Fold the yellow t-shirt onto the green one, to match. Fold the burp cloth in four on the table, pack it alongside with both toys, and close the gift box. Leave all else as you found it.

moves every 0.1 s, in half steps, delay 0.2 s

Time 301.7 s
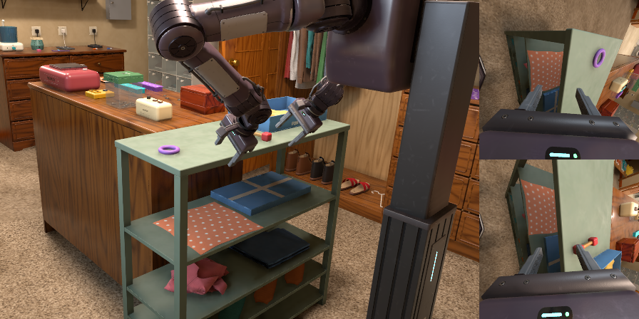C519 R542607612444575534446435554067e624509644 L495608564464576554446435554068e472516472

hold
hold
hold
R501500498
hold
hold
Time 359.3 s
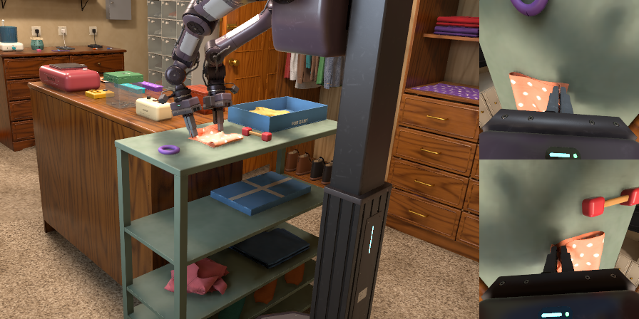C519 R488615651511594469567470433007e540505649 L466615632531594488433531567003e476511580

R501498498515500513500 L504494490515502516500
R497496500518500519509 L498494499518500519509
R497496503520500520500 L497494503520500520500
R499496504520500520511 L498496506520500520512e469502460
R495494506520500520500 L496496507520500520500
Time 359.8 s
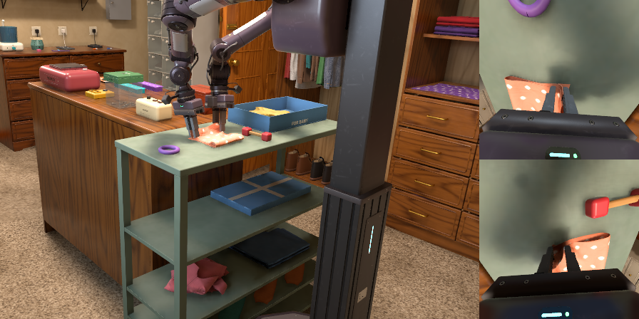C519 R487615651502598479570484430024e547502657 L467615631521598498430517570020e461509568

R492494506518500519511 L495496506520500517512
R492494506515500519500 L493492508518500516500
R493494505515500516508 L491492508515500516508
R495494506512500513500 L492494506512500513500
R496494505509500511500 L496496505511500509500
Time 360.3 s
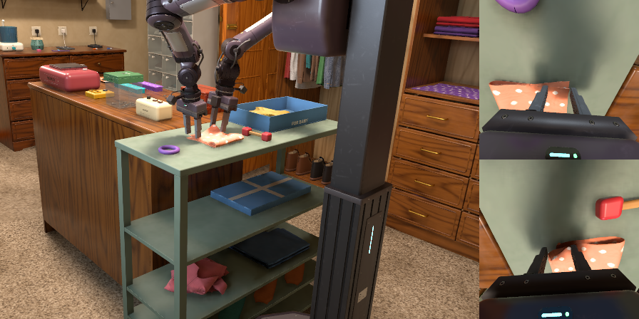C519 R485614653484599496571509430046e556499663 L465614633504599516430491570044e453508558

hold
hold
hold
hold
hold
hold
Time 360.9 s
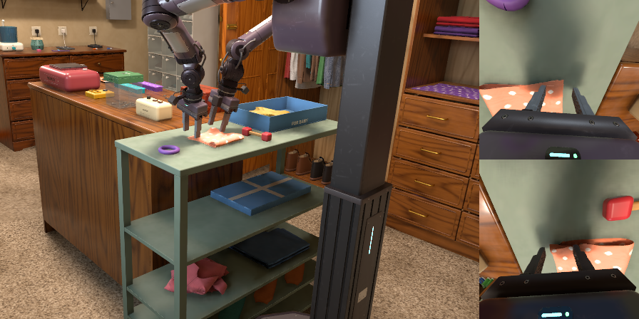C519 R484613654476597503569519431054e558498665 L464614635497597523430481569052e451508555

hold
R504500495 L504500495
R505504494 L505502494
R507504495 L505504494
R507504495 L505502494
R507504492 L507502492
R507504492 L507502492
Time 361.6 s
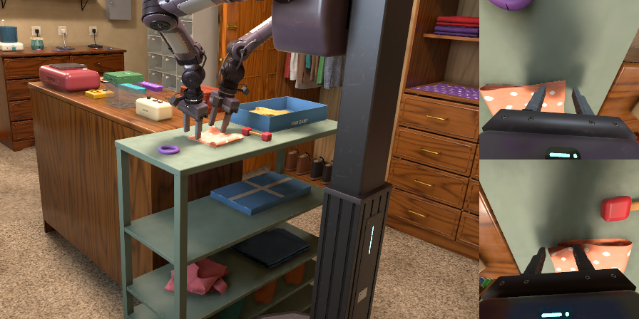C519 R485614654476597503569519431054e559499665 L464615634497597523431481569052e451508555

R505502494 L507500492
R505502494 L505500494
R505502494 L505502494
R507502495 L505502494
R507502495 L507500492
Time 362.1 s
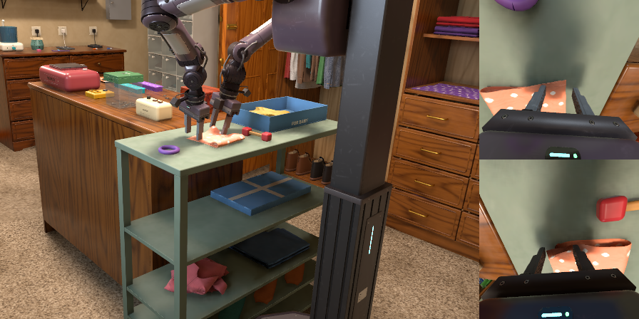C519 R486615652476597503569519431054e559500665 L466615633497597523431481569052e451509554

R507502492 L508502491
R509502489 L509502489
R513504488 L512502489
R513504488 L513502488
R515504486 L515502486
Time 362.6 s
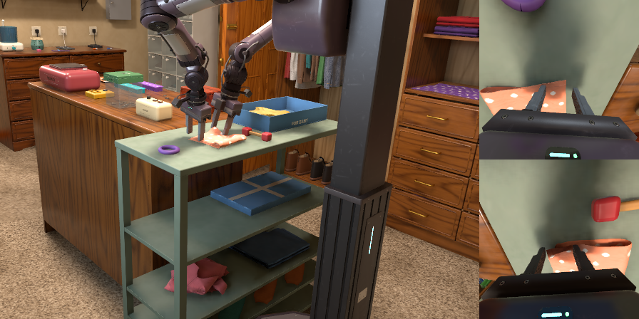C519 R487615650476597503569519431054e560500665 L467615631497597523430481569052e450509553

R516504485 L516504485
R517504483 L514504483
R519506482 L516504482
R519506482 L517504480
R520506480 L519506482
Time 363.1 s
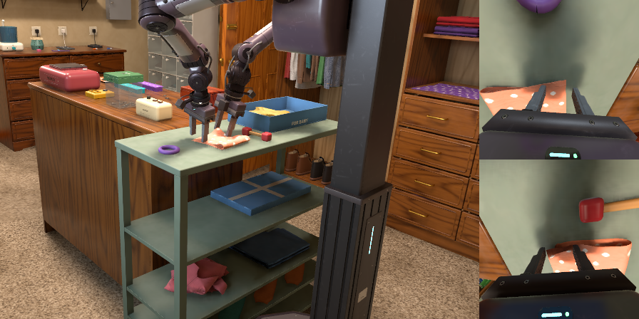C519 R491615647476597503569519431054e561500666 L471615628497597523430481569052e449509551

R521506482 L519506482
R521506482 L520506480
R521508482 L518506479
R521508482 L518506479
R523508480 L518506479
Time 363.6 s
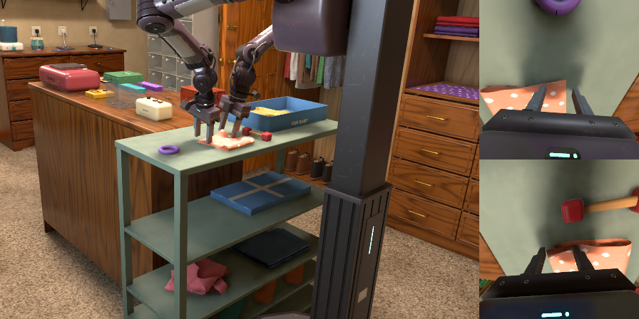C519 R495615643476597503569519431054e564500667 L475615624497597523430481569052e449510549

R521508479 L518506479
R521508479 L518506479
R523508480 L518506479
R521508482 L520506480
R521508482 L519506482
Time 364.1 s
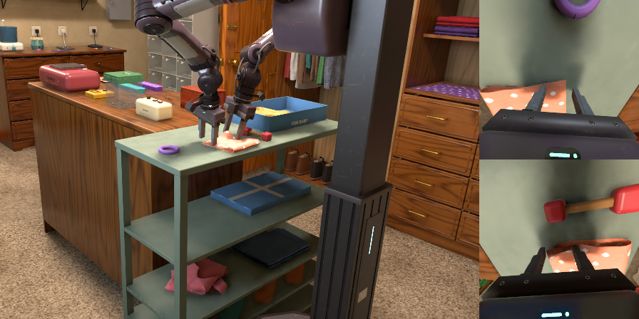C519 R499615638476597503569519431054e566501667 L479615619497597523430481569052e448511547

R520508483 L517506480
R519508485 L516506482
R519508485 L514506483
R516508485 L513506485
R515506486 L512506486
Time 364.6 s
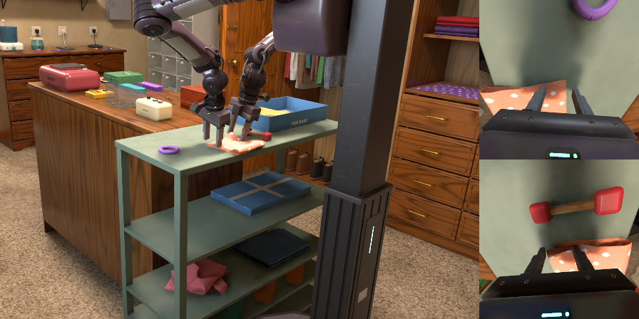C519 R503615635476597503569519430054e567502668 L483615615497597523430481569052e447511545

R515506489 L509504487
R512506492 L508504488
R508506494 L507506492
hold
L504504495
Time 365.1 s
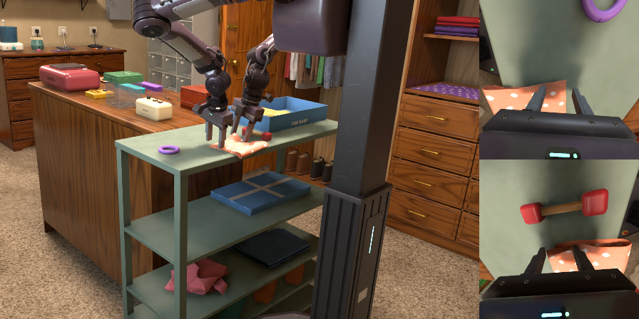C519 R506615632477597503569519430054e569502668 L485615613497597523430481569052e447512544

hold
hold
R504496498 L501494496
R504482498 L501484496500500503503
R501466498 L498470496502500501500
R504458495502500501505 L495462496500500500505
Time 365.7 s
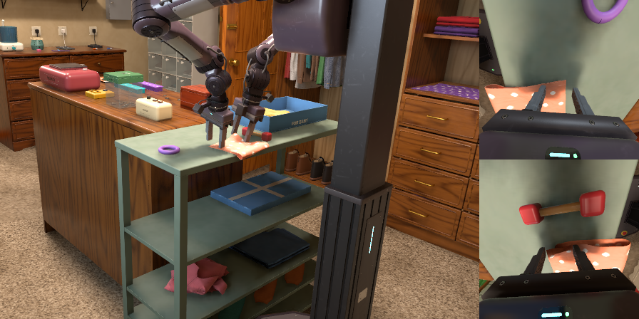C519 R506615632477597503570519431054e569502668 L486614612497597523430482569052e447512543

R506464490505500504500 L487466491497500500500
R506472484506500508509 L479472487496500499505
R507482477509500511500 L470476482494500500500
R508486473511500512505e493498499 L467480480493500499504
R509488468509498514500 L466480481493500499500
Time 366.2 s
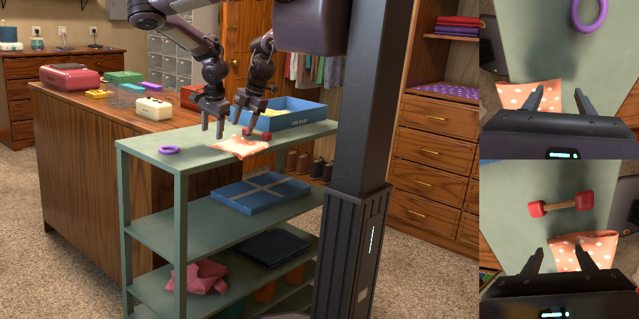C519 R507606630473596507568524431063e572498670 L482606610497598521430483570062e444507541

R511488469509498514504 L466480481493500499504
R511488469511500512500 L467482480493500499500e492480488
R511488469511500512504 L466480481494500500504e492478488
R509490471511498512500 L467480480494500500500e493480486
R509488471509498514505 L469480481493500499504
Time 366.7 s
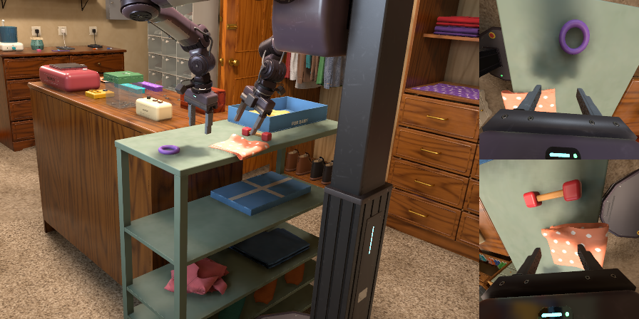C519 R509602622461591516565539435076e570499669 L472601605498599514430488571074e442502536

R511486469511500515500 L466482481493500499500
R513488469512500513504 L466482481493498499504
R511488469511500512500 L467480480493500499500
R509488471509500514504 L467480480494500500504
R511486469509498514500 L468480482494500500500
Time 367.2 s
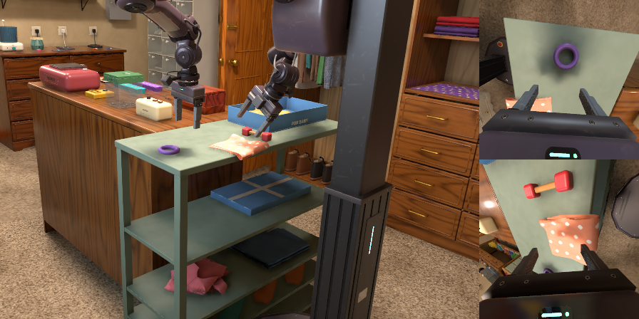C519 R512599614450583524560553440085e567504667 L462596600499600508430493571082e440497531

R511486469511498512505 L468480482493500499504
R511488469511500512500 L469480481493500499500
R511488472509500514500 L470480482493500499500
R510490477508498509500 L476486485
R506492484506498505500 L485490490
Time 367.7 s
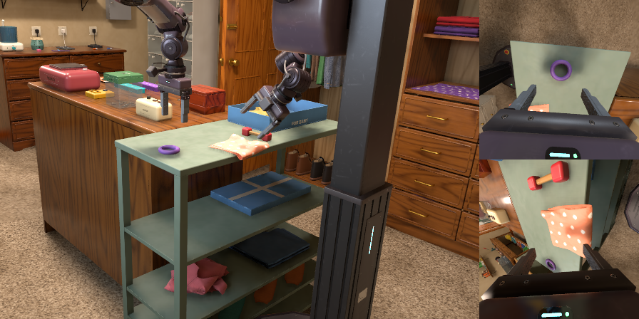C519 R514596606441574532553566446094e561509663 L453590595499600502430498571090e439494527

L495494496
hold
hold
hold
hold
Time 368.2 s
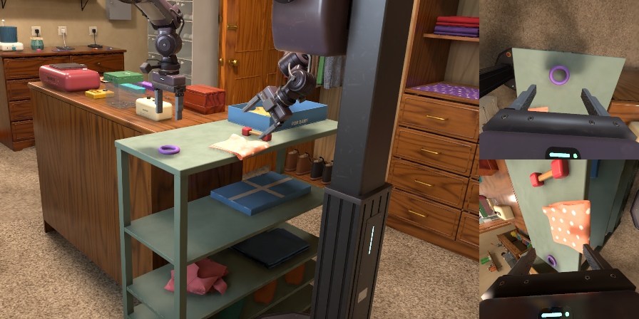C519 R515595603438570534551569449094e557512660 L450589593500600501430499571090e439492525

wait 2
R504502498e500506503 L503502500
R503514500e500516500 L503514500e501510511
R503530500e496526499 L503530500e501524511
R503544500e488530495 L503542500e502540510
R503544500e490532496 L503544500498500499500e501544508
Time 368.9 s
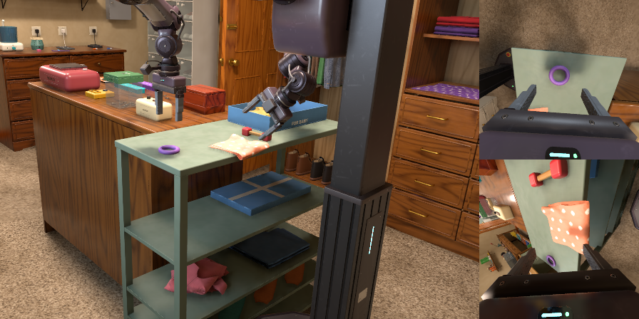C519 R515596603438570534551569449094e557514660 L450590593499600501430499571090e439493526

R500538500e494532500 L503536500e502538507
R503534500e499532502 L503534500e500536506
R504534498e499530502 L503534500e500536503
R504534498e499532502 L504532498e500536503
R503534500e499532502 L501532498e500536503
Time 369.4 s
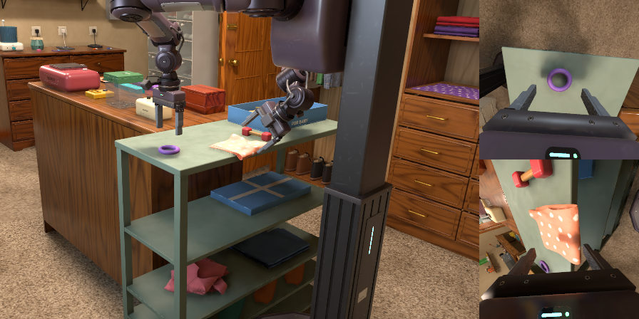C519 R515608603438570534551569449094e556524659 L450602594500600500430500571090e439504527

R503532500e500532503 L500532500e500536503
R502530501e502532504 L503530500e500534503
R503522500e511534509 L504522498e500530503
Re511520509
L503498500
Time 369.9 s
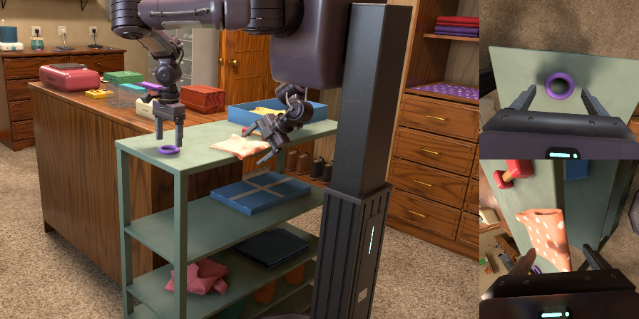C519 R515617603438571534551569449094e556533659 L450611594500600500430500571090e439513527

R501498498
hold
hold
R491502513499500502500 L500506500500498500500
R482502527499500502497 L500512500500498500497
